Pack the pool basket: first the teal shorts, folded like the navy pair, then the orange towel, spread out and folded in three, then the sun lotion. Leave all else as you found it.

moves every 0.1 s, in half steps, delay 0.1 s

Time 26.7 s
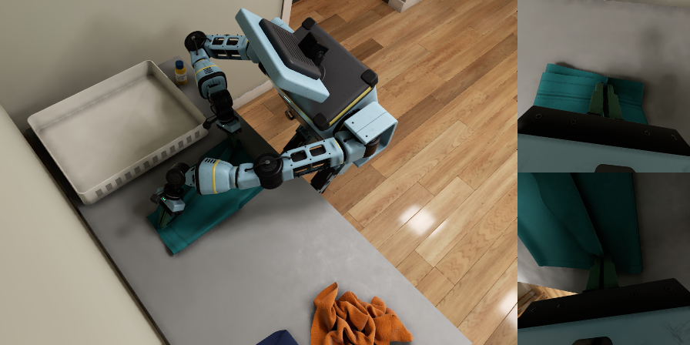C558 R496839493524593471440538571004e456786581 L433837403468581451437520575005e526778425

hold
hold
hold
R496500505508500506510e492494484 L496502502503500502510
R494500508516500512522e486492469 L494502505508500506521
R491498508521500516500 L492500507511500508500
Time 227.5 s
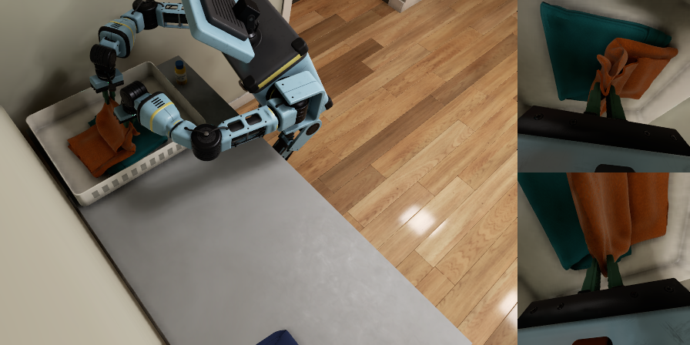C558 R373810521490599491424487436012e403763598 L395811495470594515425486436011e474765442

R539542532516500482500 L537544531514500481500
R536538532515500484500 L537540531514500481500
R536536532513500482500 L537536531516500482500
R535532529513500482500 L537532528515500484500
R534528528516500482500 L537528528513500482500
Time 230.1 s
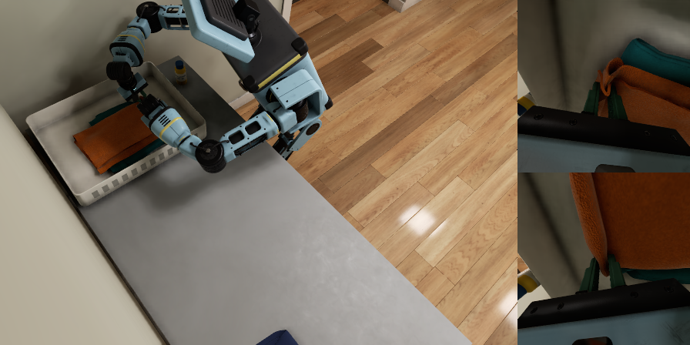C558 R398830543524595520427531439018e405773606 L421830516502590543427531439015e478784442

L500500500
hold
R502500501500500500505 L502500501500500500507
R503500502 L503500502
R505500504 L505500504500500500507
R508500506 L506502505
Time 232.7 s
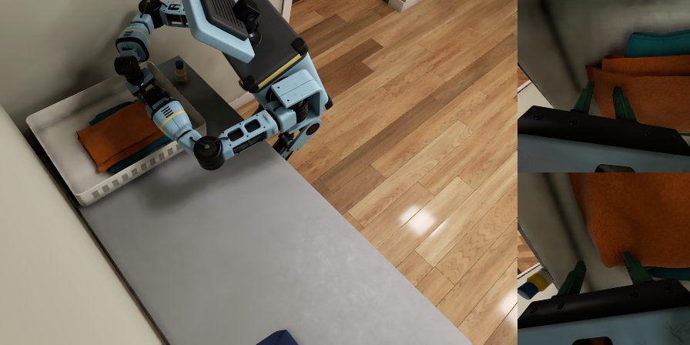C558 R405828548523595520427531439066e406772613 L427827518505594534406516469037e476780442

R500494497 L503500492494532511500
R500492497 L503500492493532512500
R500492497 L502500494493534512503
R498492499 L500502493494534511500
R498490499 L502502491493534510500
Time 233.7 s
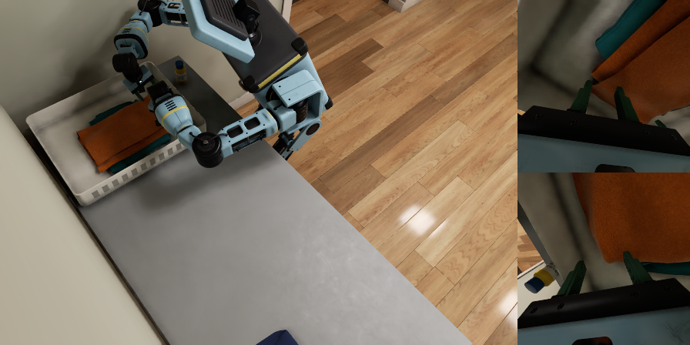C558 R404824547523595520427531439066e405770612 L428828514501598519405495532041e475776443

R498490499 L502502491494532511500
R500490497 L500502493493530510500
R500490497 L500502493493528510500
R498492499 L502502494496526509500
R498492499 L500502493496524509503
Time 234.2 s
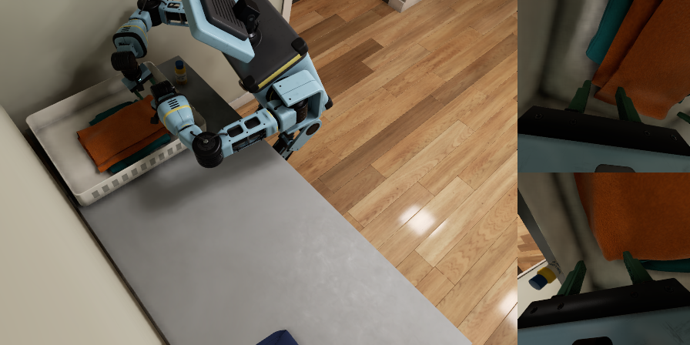C558 R404821547523595520427531439066e405769611 L428828512496599514419489558044e475774442

R500492497 L500502493494524508500
R500492497 L502502494495522506500
R498494499 L501502496498520506500
R500494500 L501502496498516506500
L500502497498510503500
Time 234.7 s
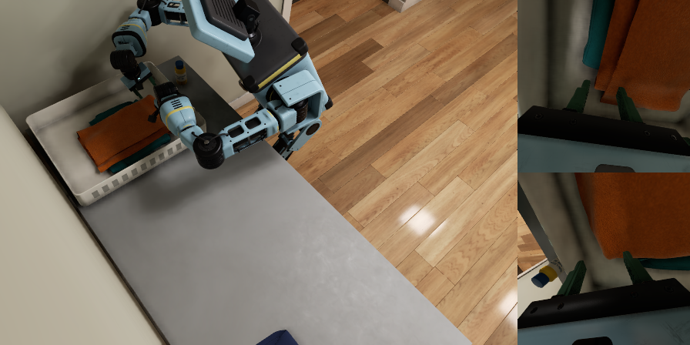C558 R403819546523595520427531439066e405768611 L429829511492599511434486574047e476774440

hold
hold
hold
R497500500502506501500
R494500501502514501497
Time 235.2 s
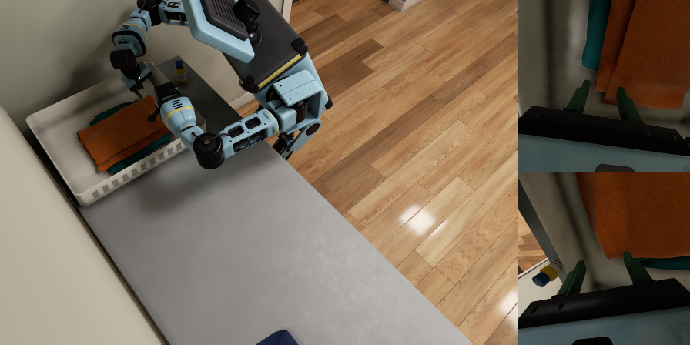C558 R404819546523595520427531439066e405768611 L429829510491599511436486576047e476773440

R494500501503518502500
R494502501506520502500
R494502501506520502500
R494502501505522504500
R493502502505524504500
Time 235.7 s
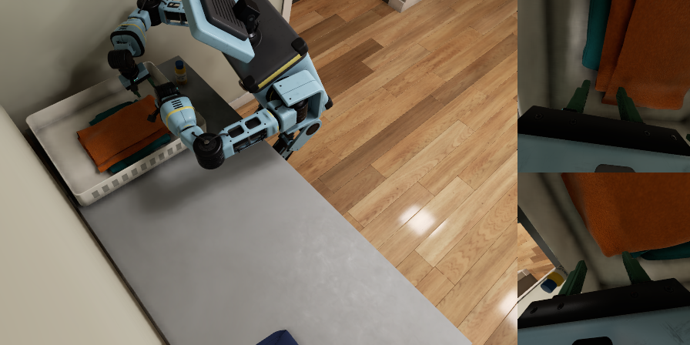C558 R402819546525595520417531455063e405768611 L429829510491599511436486576047e476773440

R493502502505526504497
R493502502505526504500e501492506
R493504502505526504500
R493504502506528505500
R493506502506530505497
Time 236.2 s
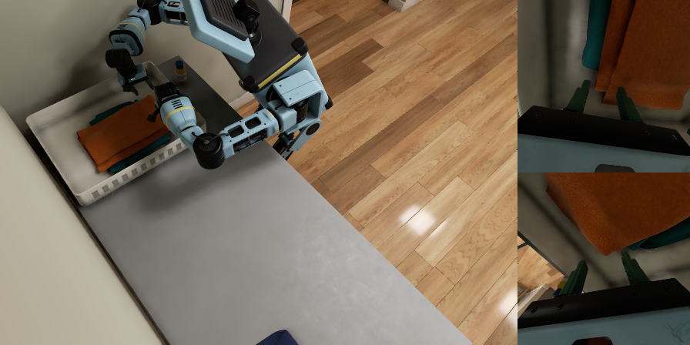C558 R400820547526595518407530478060e405767612 L429829510491599511436486576047e476773440

R493506502506532505500
R493508502506532505500
R493508502506532505500
R493508502508532503496
R496508502508532503500
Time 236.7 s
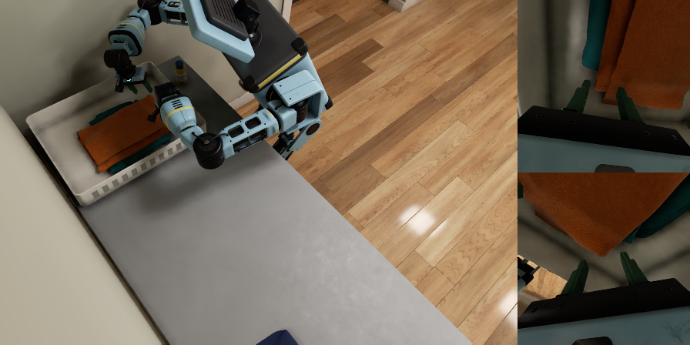C558 R398822548527595516404526509053e405768613 L429829510491599511436486576047e476773440

R496508502506534505500
R494510501506534505500
R494510501506534505497e500496503
R497510500508532506500
R497510500508532506500
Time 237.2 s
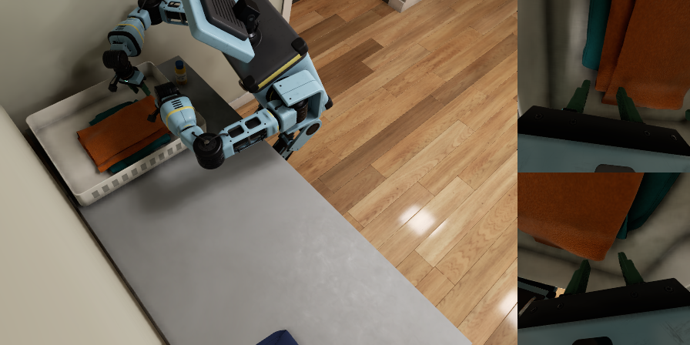C558 R397824548527595514411520541050e406768613 L428829510491599511436486576047e476773440

R497512500506534505500 L500504500
R497512500506534505497 L500506500
R497510500506532505500 L500508500
R500512500506530505500 L500508500498500499500
R500512500505526504500 L500510500
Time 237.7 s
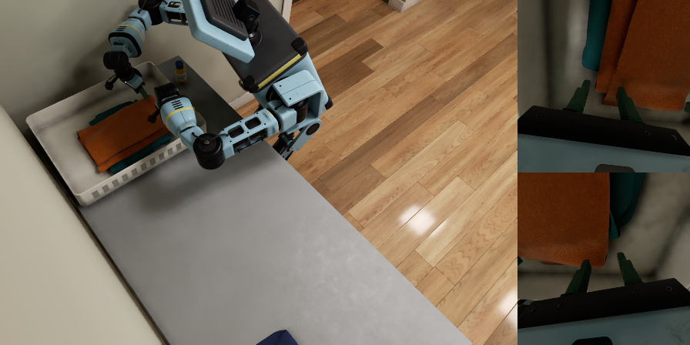C558 R396827548527596512427512568047e406769614 L429830510491599511436486576047e476774440

R500512500504520501500 L500510500
R500514500502510501500 L500512500
R500516500 L500512500498500499497
R500518500500500500500 L500512500
R500518500 L500512500
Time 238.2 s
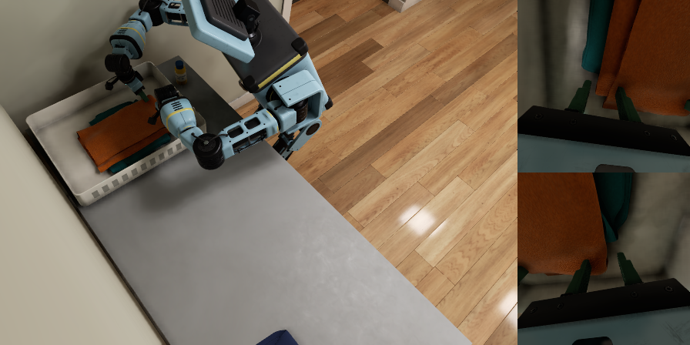C558 R396831548526596511436509576047e406771615 L429833510492599509436488576044e476775441

R502518501 L500512500498500499500
R502518501e500500500 L500510500
R500518500 L500510500
R500518500 L500510500
R502518501 L500508500498500499500
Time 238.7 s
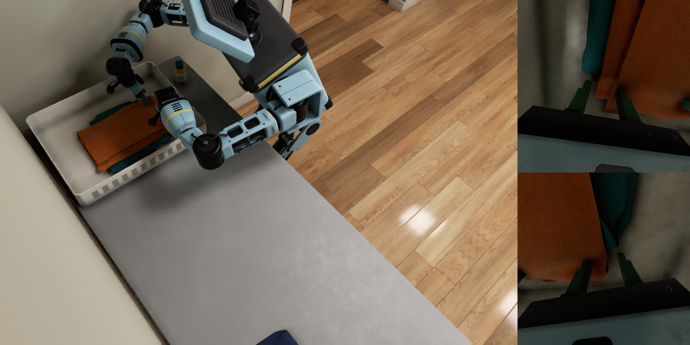C558 R397836548527596511436509576048e406772614 L428836510493599509436489576044e476777442

R502514501 L500508500
R499510502
R499506502
hold
hold
R503502500502500501492 L499502502500500500493
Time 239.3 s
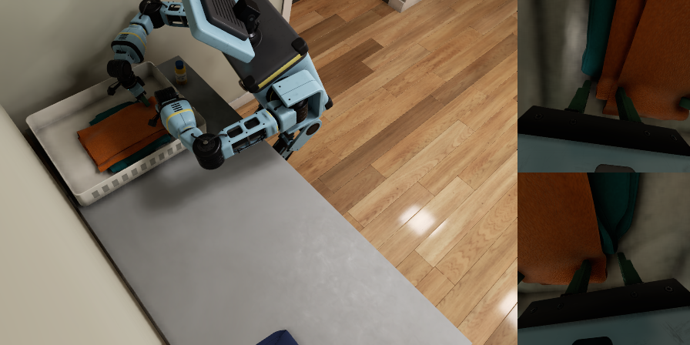C558 R397838548527596511436510576048e406773614 L428837510493599508436489576044e476777442

R504502498502500501485 L498502503500500500486
R504502495 L496502505
R502504497502500501493 L498502503498498499492
R504504498 L495502504
R504502498502500501492 L495502504498500499494
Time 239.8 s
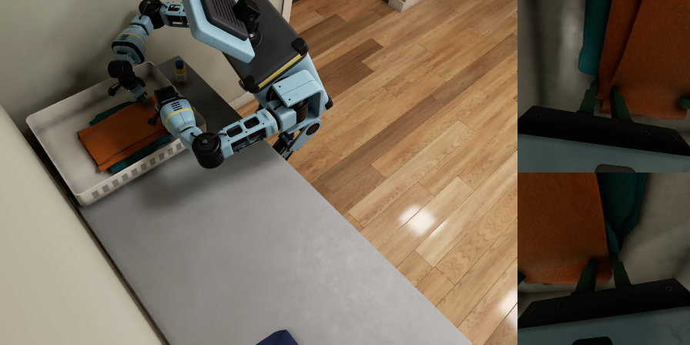C558 R398838547526596511436509576027e406773614 L428837512493599508436489576023e475777443

R504502495 L496502505
R504502495501500498492 L496502505500500500494
R505502496 L495502504
R506502495500500500496 L495502504500500500495
R506502495 L495502506
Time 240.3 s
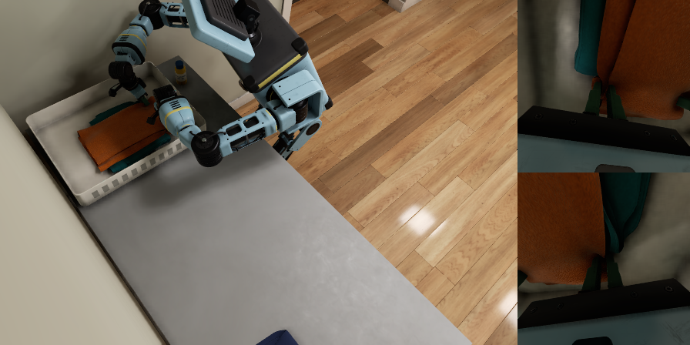C558 R399838546527596511436509576012e406774613 L427837513493599508436490576012e474777444

R505502494500500500495 L495502506
R505502494 L496502505
R504502495 L496502505
R504502498
L498502503
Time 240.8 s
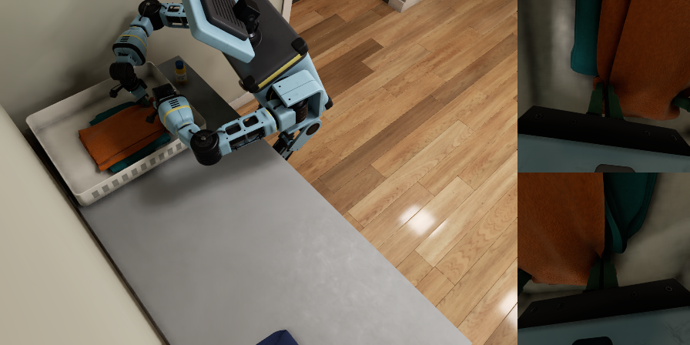C558 R400838545526596511436509577003e406774612 L426837514493599507436490576006e474777446

hold
R501502498
L500500500501500498500
R500498500501498498500 L500498500502500497500
R500492500502498497500 L498494499505500496500
R500488500504500495500 L498492499506500495500
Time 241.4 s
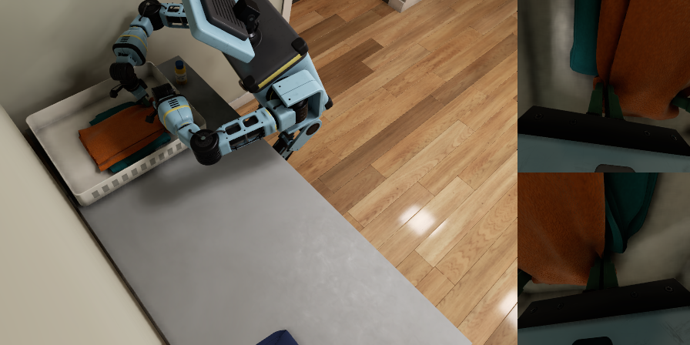C558 R400838545527596512436508576003e406774612 L426836514494600508436490576006e474777446

R500488500505500496500 L498488499506502492500
R500486500506498495500 L500486500507502490500
R497484500506498495500 L500484500509502492500
R497482500506500495500 L500486497507500490500
R499482502506500495500 L501484498507500490500
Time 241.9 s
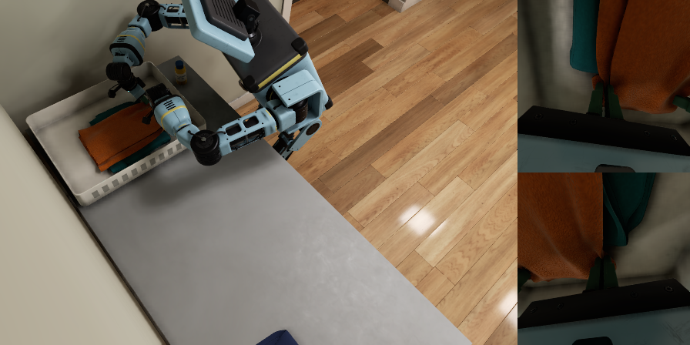C558 R400834545531594517436507576003e405772609 L425833514501599515436489576006e474777445

R499482502506498495500 L500482500509502492500
R497482500506498495500 L500484497509502492500
R497482500506500495500 L500484497507502490500
R499482502506500495500 L501484498507502490500
R499484502505500494500 L500486500507500490500
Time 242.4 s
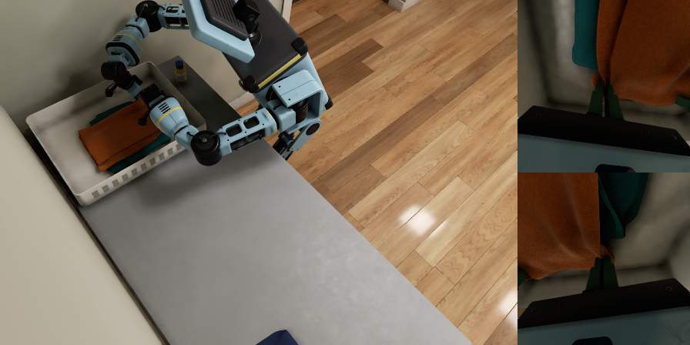C558 R399829545535591522436506576003e404771605 L425829513510597522436489576006e474776445

R499488502505500494500 L501488498506500492500
R499490502505498496500 L501490498505502494500
R500490500504498498500 L500490500504500495500
L500494500502500497500
R500498500
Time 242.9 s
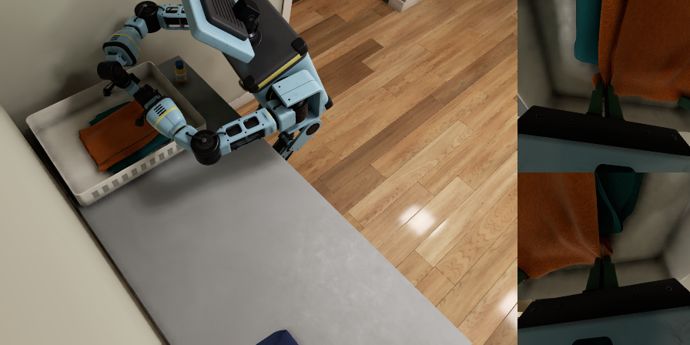C558 R399825545539588527435505576003e404770603 L426825513517595527436490576006e474776446

hold
hold
hold
R505498504e499486504 L505498504
R507494508e500480510 L508494509
R510492510e500482510 L510492510
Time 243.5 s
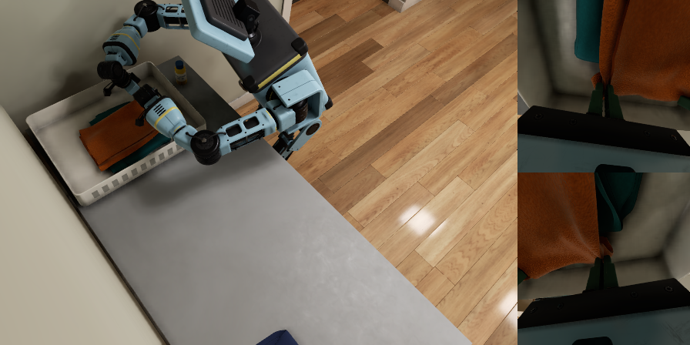C558 R399825546539588527435505576003e404769603 L426825513517595527436490576006e474776446

R513494510e500486510 L513494510
R510498510e502492514 L511498508
R508498509 L510498507
R508498506 L507500508
R506502505 L505504504
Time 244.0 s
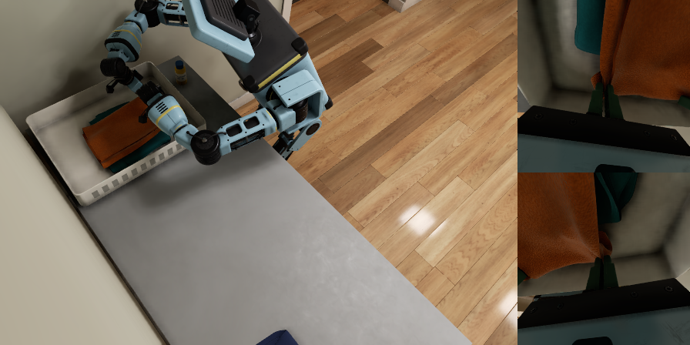C558 R402824548539588527435505576003e404765606 L429823515517595527436490576006e474776445

R503508502 L503510502499500502500
R502514501 L502518501498500503500
R500520500499500502500 L502522501498500503500
R500522500 L500522500498500503500
R498522499498500503500 L497520498496498505500
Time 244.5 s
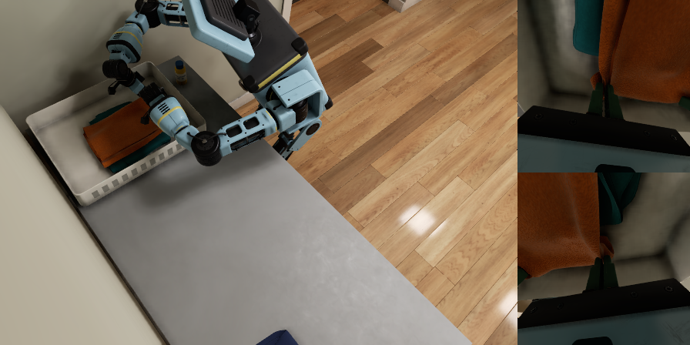C558 R402827548538589526436505576003e404767607 L430828516515595526436490576006e474778445

R497518498496500505500 L494516495494498508500
R492516494496500505500 L493514492494500508500
R489516492496500505500 L492512491494500508500
R488514489496500505500 L492510491492498507500
R487510490496500505500 L489508492492498507500
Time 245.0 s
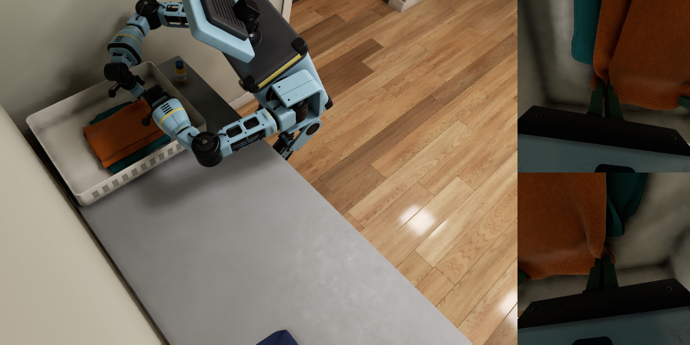C558 R401832547535591523435505576003e404769607 L428832515509597521436489576006e475778445

R487508490 L489508492495500506500
R490506490498500503500 L487506490495500506500
R488504489498500503500 L488504489495498506500
R487502490498500503500 L487504490495498506500
R489504492498500503500 L487504490495500506500
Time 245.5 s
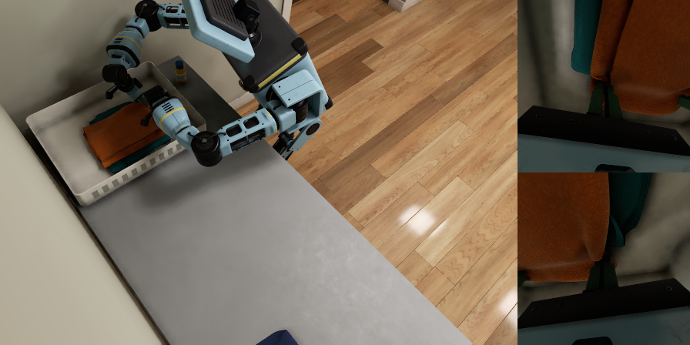C558 R397834544532592521436505576003e404770605 L425833512503599516436490576006e474777445

R489502492498500503500 L489502492495500506500
R489502492498500503500 L490502490496498505500
R492500491 L492502491498498503500
R496500495 L495502494
L497500498497500500500
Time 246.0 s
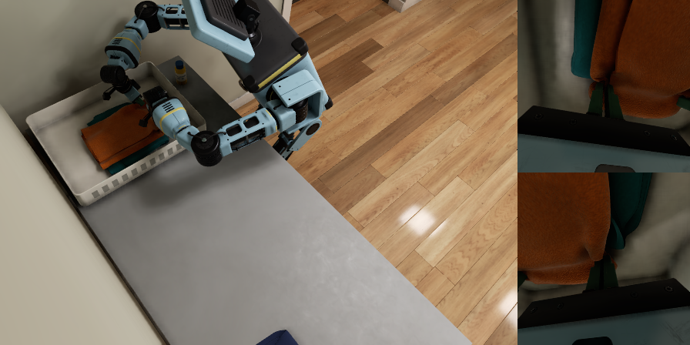C558 R395834542530593520436505576003e404770603 L422834510498599513436489576006e474777445

hold
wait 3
L501502498
hold
hold
hold
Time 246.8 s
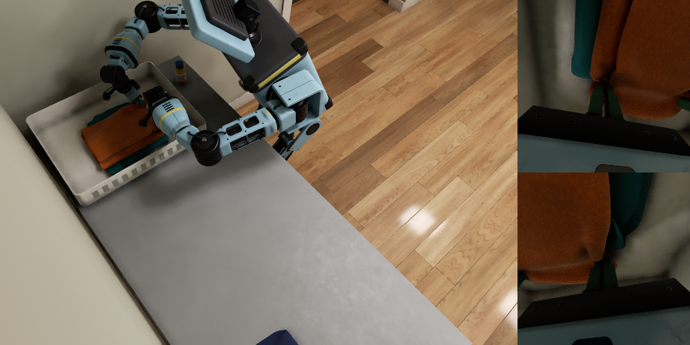C558 R395834542530593520435505576003e404770603 L422834510498599512436490576006e474776445

R495500496 L497498498
R492498494 L494496495
R490496493499500502500 L490496493499500502500
R489494492 L490496490
R488494489e498490489 L488496489499500502500
R488496489 L487496488499500502500
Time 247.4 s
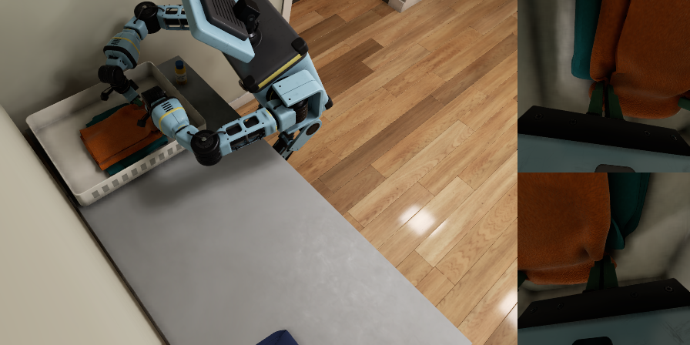C558 R393833541530594519435505576003e404770601 L420833508498599511436490576006e474776445

R487498490 L486496489499500502500
R487500490499500502500 L486498489
R487500490 L487498490499500502500
R487500490 L490498490
R490500490 L490500490
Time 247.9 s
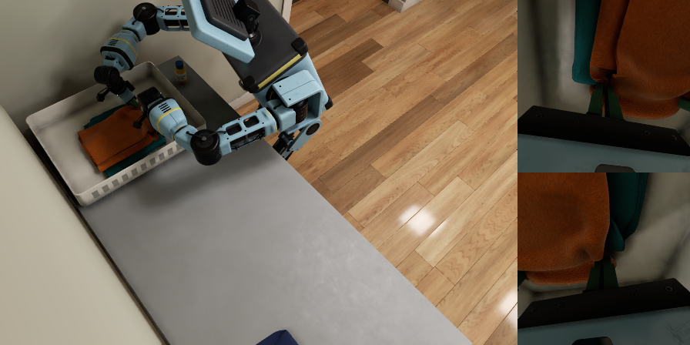C558 R390833538529594519436505576003e403769598 L417832505496599510436490576006e474775445

R492500491 L490502493
hold
L500500500499500502500
hold
hold
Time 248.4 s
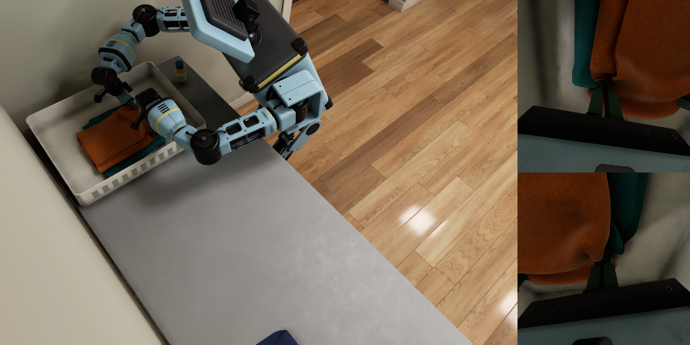C558 R388832536529594519436505576003e403769596 L415832504496599510436490576006e474775445

L498500499
hold
R498496499 L498496499501500498500
R495490496501500498500 L497492498504500495500
R494488495 L494488495505500494500
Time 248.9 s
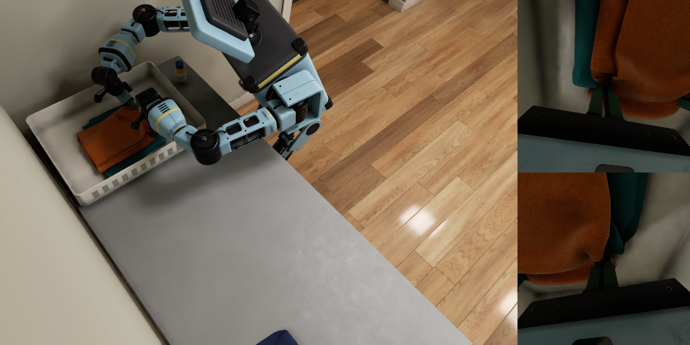C558 R388832536529594519436505576003e403769596 L415832504496599510436490576006e474775445

R492488494502500497500 L492488494505500494500
R490492493 L492492494505502496500
R490496490501498498500 L490496493505502496500
R490498490501498498500 L490498490502500497500
R487498490501500498500 L488498489502500497500
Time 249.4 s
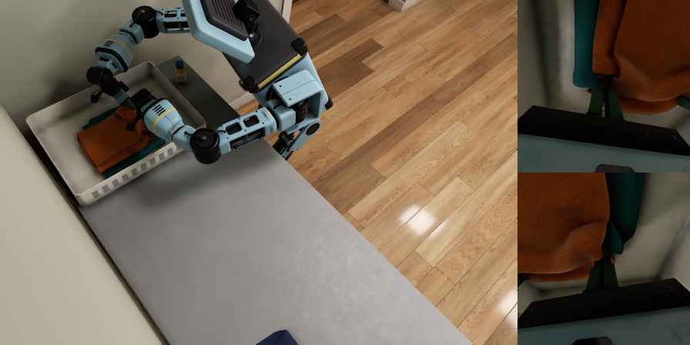C558 R386830534531593520435505576003e403768591 L413830502501599515436489576006e473774446

R486498489501500498500 L486498489502500497500
R487500488 L486500489502500497500
R487500490503500500500 L487500488502500497500
R487500490 L488500489
R487500490 L489500492501500498500
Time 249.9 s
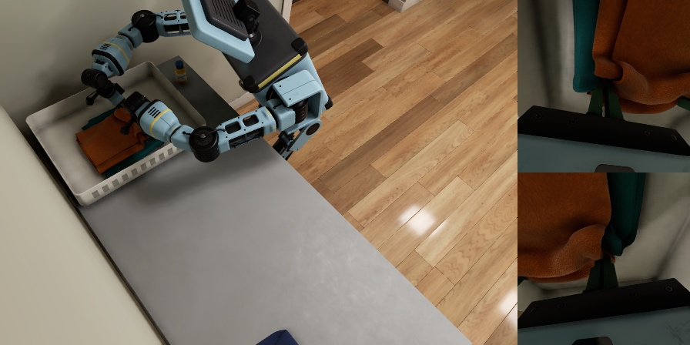C558 R383829532533592522436505576003e404768585 L410829499504598517436489576006e472774447

R489500492500500500500 L489500492
R494500495
hold
hold
hold
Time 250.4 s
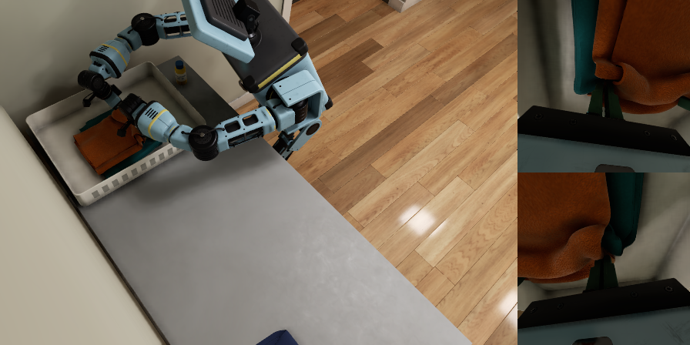C558 R381829530533592522436505576003e404769582 L408829497505598518436489576006e472774448

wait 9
R503494502501500498500 L503494502501500498500
R506488505 L506488505502502497500
R507484508501498498500 L510484507502502497500
R510484510 L510482510502500497500
R514482511502500497500 L512480511504500495500
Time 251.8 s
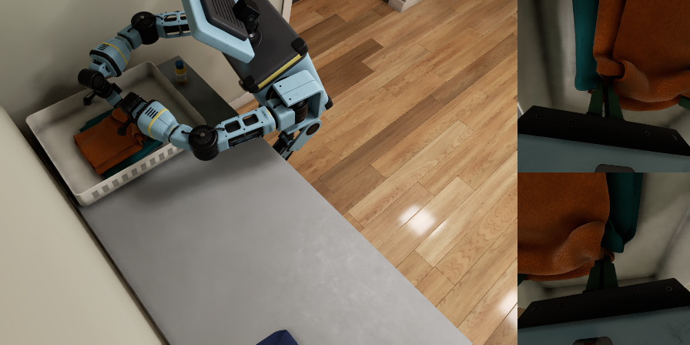C558 R382827531534591523435505576003e404768583 L409827498507598519436490576006e472773448

R516482512 L514480511504500495500
R516482512502500497500e498486516 L516482512504500495500
R516482515e497484518 L516482515504500495500
R518482516502500497500 L520482517504502495500
R521484518 L521484518504502495500
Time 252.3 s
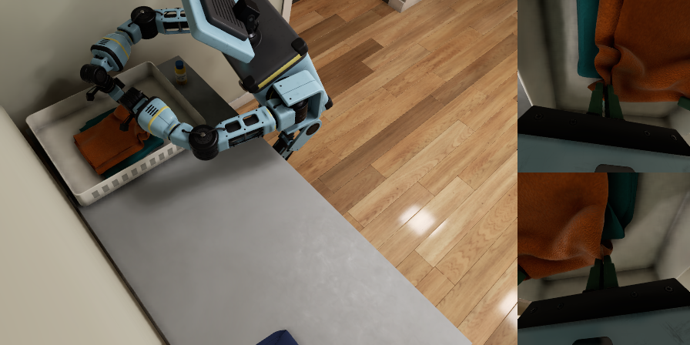C558 R386822534536590524436505576003e403765588 L413822502511597522435490576006e472772447

R521484518502500497500e499484522 L521486518505500494500
R524486518e499478522 L523486520505500494500
R524488518501500498500e499482522 L524488518504500495500
R523492520502500497500e500490523 L522492517502500497500
R520494517 L520494517502500497500e504498495
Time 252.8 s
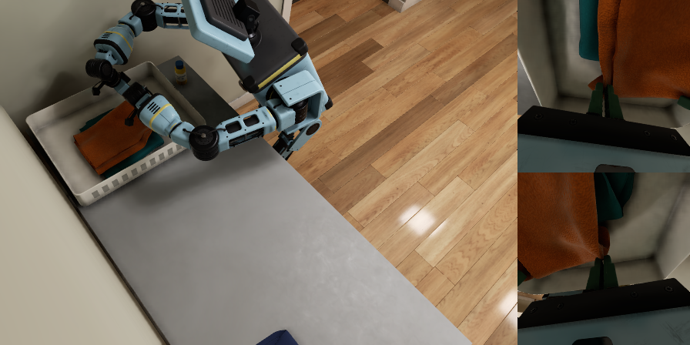C558 R392818539538589526436505576003e403761595 L419818507515595526436490576006e472772446

R520496517 L520496517e504498495
R518494516 L518496516501502498500e502498497
R518496513 L518498516e502502497
R516498512 L515498514501500498500e502500497
R513500510501498498500 L513498510
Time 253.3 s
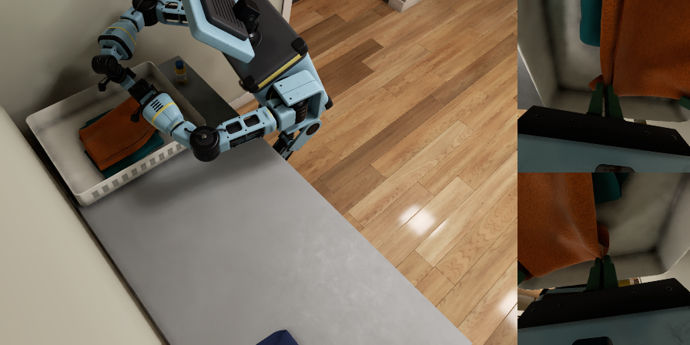C558 R397817544539588526436505577003e403760601 L424817511517595527436490576006e473771446

R507500508
L503500502
hold
hold
hold
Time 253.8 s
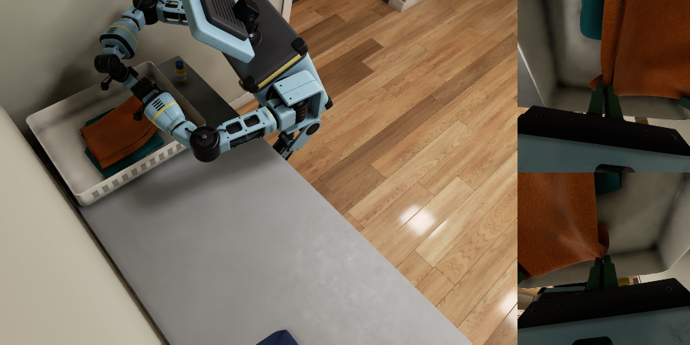C558 R399817545539588527435505576003e404760602 L426817513518595527436490576006e473771445

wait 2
R504500505 L505502504
R507502510 L510504507
R509504512 L511506508
R509506512 L510506507
R508506513 L509508504
R506508512 L509510504
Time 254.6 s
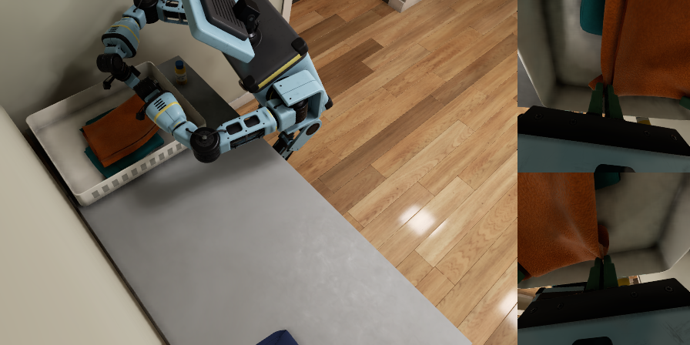C558 R400818548539588527435505576003e404760605 L428818514518595527436490576006e473772445

R502512507 L505512504
R500516503 L500516500
R497520500 L498520499
R496522499 L497520498
R494520498 L495518496
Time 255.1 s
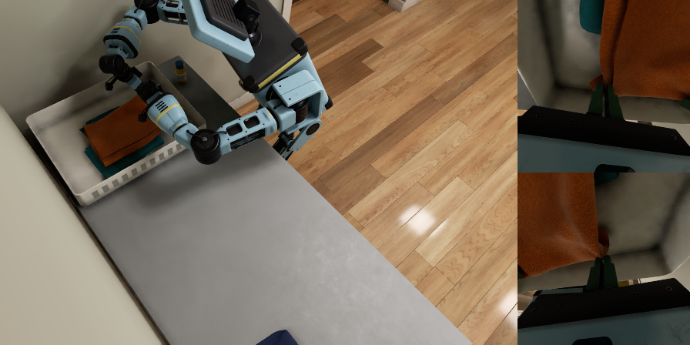C558 R401821549539588527435505576003e404762607 L429822515518595527436490576006e474774445

R494516495 L495514494
R490514493 L490512490
R488512489 L487512488
R487512488499500502500 L486512489
R486510489 L487512490499500502500
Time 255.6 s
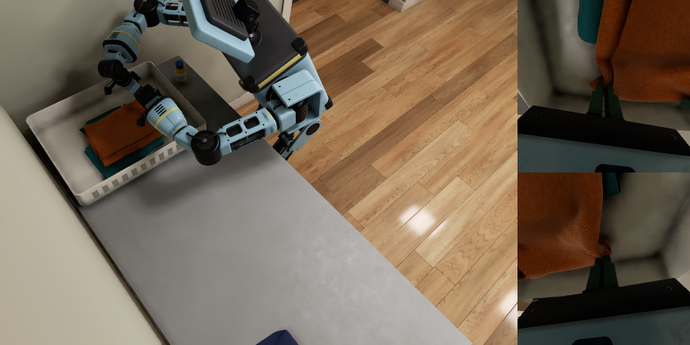C558 R399826548539588527435505576003e404764604 L427826513518595527436490576006e474776445

R487510490 L490512490
R490510490499500502500 L492510491498500503500
R489510492 L489510492
R490510493 L490508493
R492508494 L492508494499500502500
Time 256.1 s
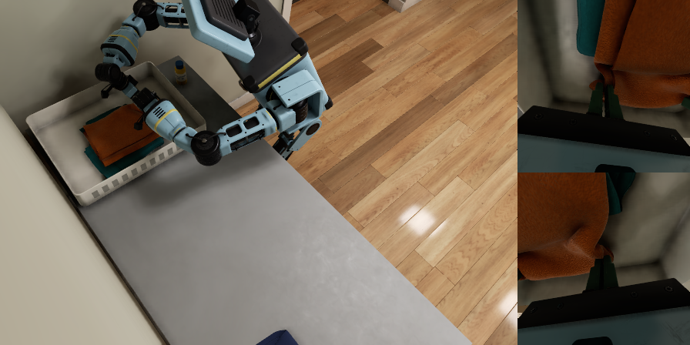C558 R395829545538589526436505576003e403766601 L424829510516595526436490576006e474777445

R494506495499500502500 L494506495
R495504496 L495504496
hold
L500500500
hold
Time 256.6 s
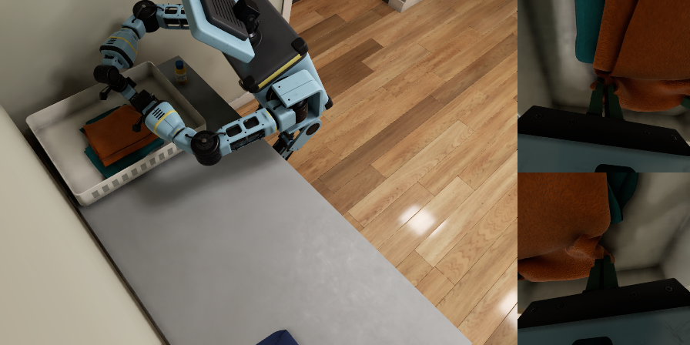C558 R394830544538589526436505576003e403766599 L422830509515595526436490576006e474778446

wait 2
R500504500 L500502500
R502508501501500498500 L500506500
R502510501 L502510501501500498500
R502510501 L503512502
R503512502 L503514502502500497500
